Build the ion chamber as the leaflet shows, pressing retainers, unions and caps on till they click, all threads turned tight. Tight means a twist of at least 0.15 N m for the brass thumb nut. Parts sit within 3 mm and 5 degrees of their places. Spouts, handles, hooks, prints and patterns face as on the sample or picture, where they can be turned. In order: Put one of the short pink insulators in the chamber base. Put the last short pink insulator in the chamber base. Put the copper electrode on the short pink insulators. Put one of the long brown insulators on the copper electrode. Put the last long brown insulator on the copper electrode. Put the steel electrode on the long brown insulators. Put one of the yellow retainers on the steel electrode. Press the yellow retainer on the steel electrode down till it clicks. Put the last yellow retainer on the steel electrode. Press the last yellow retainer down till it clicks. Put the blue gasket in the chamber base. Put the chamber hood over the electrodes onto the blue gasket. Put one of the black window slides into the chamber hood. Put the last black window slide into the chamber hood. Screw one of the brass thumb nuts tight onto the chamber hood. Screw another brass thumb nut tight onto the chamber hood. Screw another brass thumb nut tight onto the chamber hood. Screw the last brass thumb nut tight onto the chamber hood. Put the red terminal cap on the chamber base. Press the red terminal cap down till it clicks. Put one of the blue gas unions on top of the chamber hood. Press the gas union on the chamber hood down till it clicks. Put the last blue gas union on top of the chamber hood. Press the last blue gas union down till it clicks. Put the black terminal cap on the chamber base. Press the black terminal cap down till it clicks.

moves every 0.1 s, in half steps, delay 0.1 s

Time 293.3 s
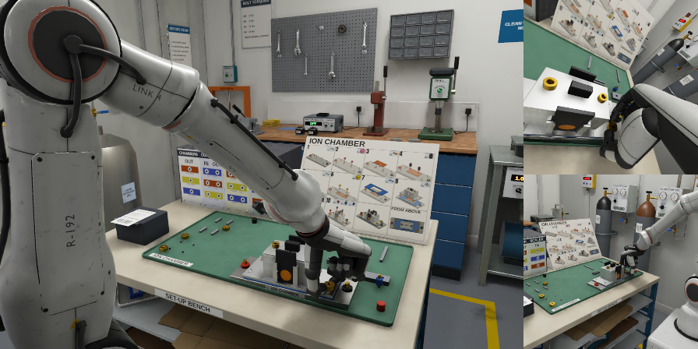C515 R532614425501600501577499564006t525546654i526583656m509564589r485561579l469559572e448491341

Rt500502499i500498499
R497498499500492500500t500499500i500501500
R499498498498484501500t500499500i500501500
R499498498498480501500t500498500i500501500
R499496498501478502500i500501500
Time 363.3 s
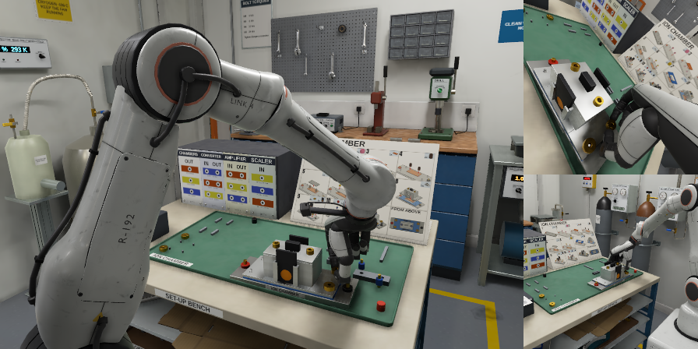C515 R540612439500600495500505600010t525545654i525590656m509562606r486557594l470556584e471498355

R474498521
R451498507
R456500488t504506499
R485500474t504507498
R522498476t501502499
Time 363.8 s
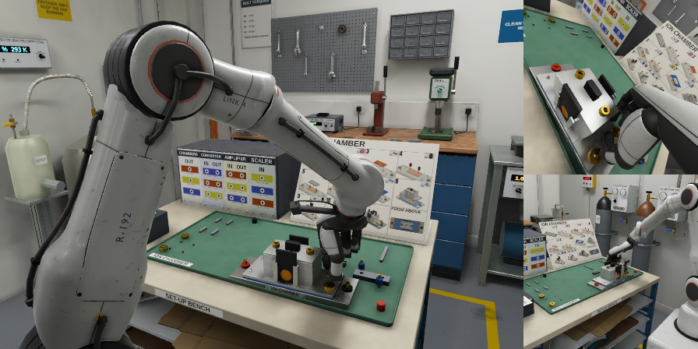C515 R534612440500600495500505600011t524544655i525589656m509562606r486557594l470556584e469497355

R544498492
R537500515
R511500526t499499501
R473498520
R451498507
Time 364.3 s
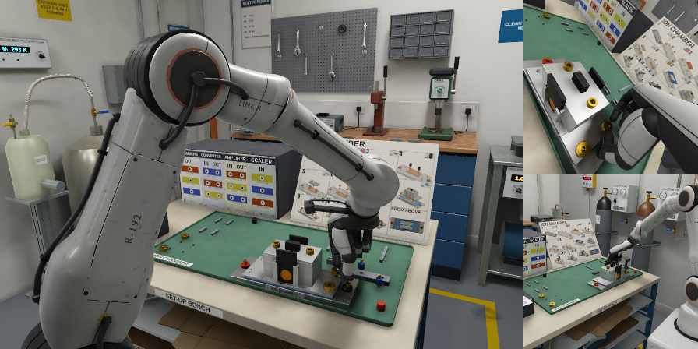C515 R540612441500600495499505600014t523540655i525589656m509562606r486557594l470556584e473499357

R456500488t503506499
R485498474t503507498
R522498476
R544500492t501500500
R534500514t500499500
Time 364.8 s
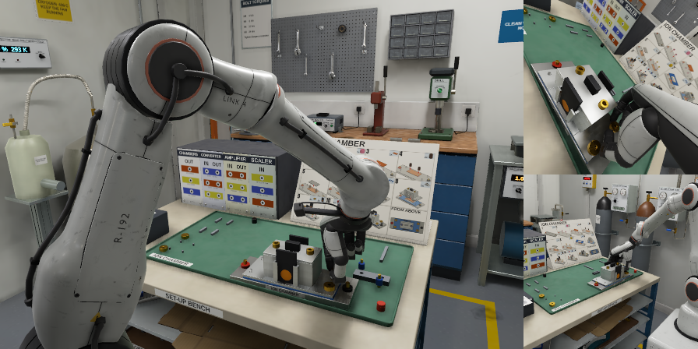C515 R537612438500600495500505600009t525545654i525590656m509562606r486557594l470556584e469497355

R508498525
R473498520
R455498506
R460498488
R486498478t502506498
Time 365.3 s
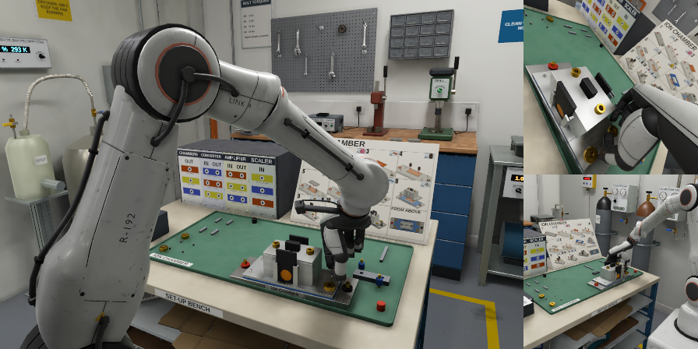C515 R535612441500600495500505600013t524542655i525589656m509562606r486557594l470556584e470498356

R520498481t501502499
R541500494t500500501
R533500512t500499501
R509500522
R475498519
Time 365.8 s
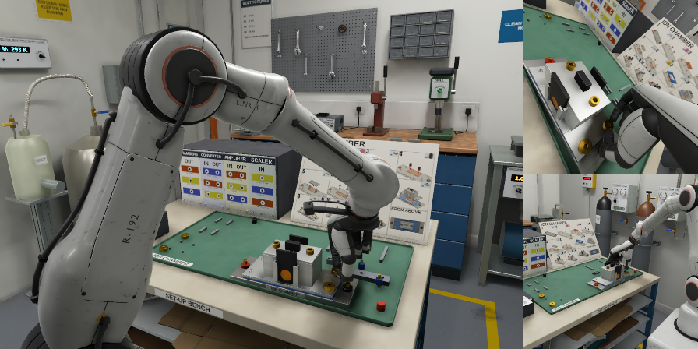C515 R541612440500600495500505600011t525544655i525589656m509562606r486557594l470556584e472499356

R455498506t500502499
R460498488t502506498
R486498478t502506498
R522498480
R540500492t500500501
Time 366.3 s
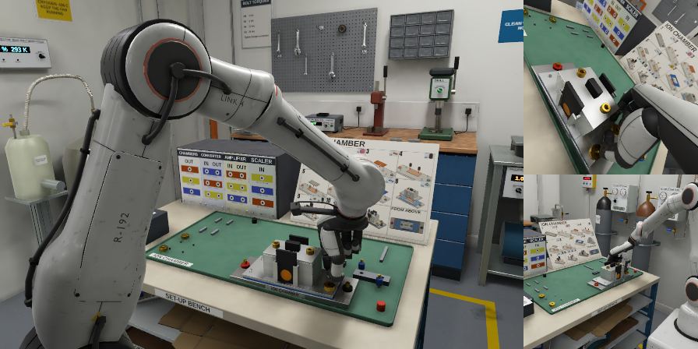C515 R535612439500600495500505600010t525545654i525589656m509562606r486557594l470556584e468497355

R521500504
R489498511
R482498508t500499500
hold
hold
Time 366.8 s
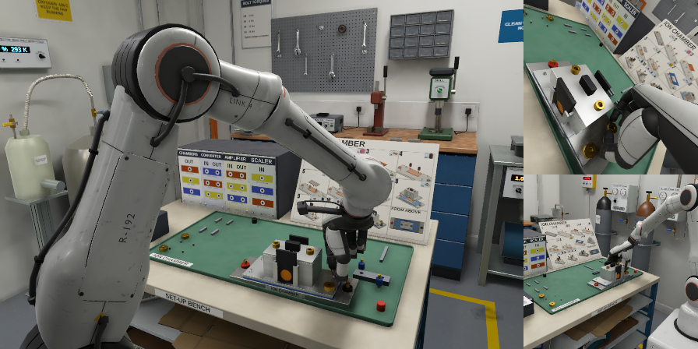C515 R537612440500600495500505600011t524543655i525589656m509562606r486557594l470556584e470498356

Rt500501499
hold
Rt500502499
R503498501
R515498505499502498500
R525498507
R500498506t500503499
R468498502
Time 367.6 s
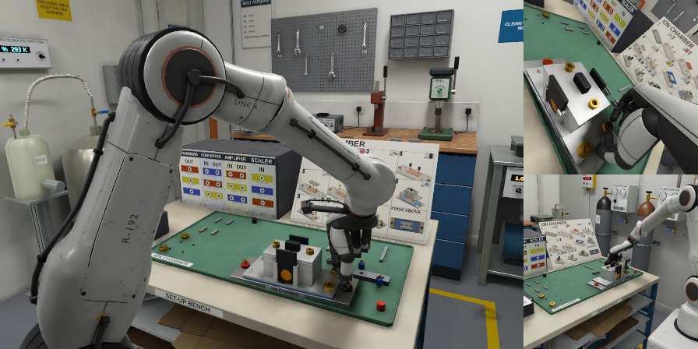C515 R541612441501600494501506600013t525542655i525589656m509562606r486557594l470556584e472499357

R465498489t501505498
R484500476t502506498
R519500479
R541498494t500499501
R535500511t500498501
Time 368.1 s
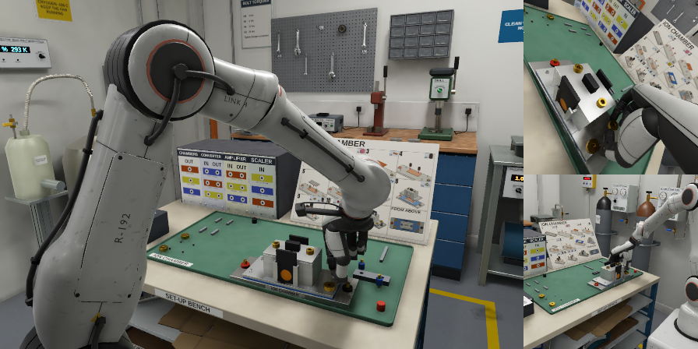C515 R538612438501600495501505600009t525546653i525591657m509562606r486557594l470556584e469497355

R511500521
R475500517
R455498506
R462498487
R486498476
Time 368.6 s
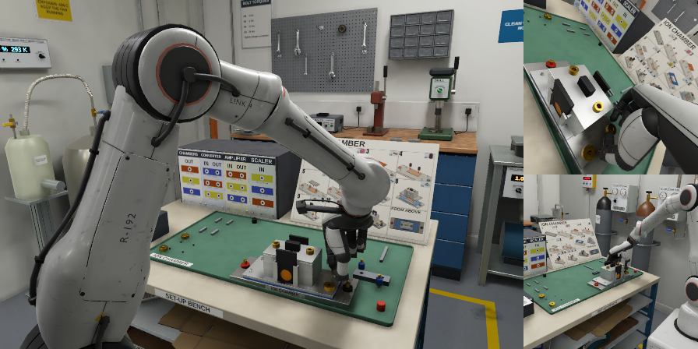C515 R536612440501600494500506600013t523542655i525589656m509562606r486557594l470556584e470498356

R522498480
R543498493
R535500511
R509500522
R475500519
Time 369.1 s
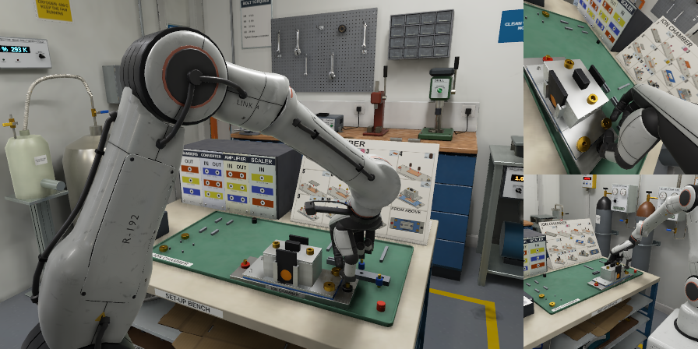C515 R542612440500600494500506600010t524544654i525590656m509562606r486557594l470556584e472499356

R456498503
R462498486
R486498478t502504499
R520498481
R542500491
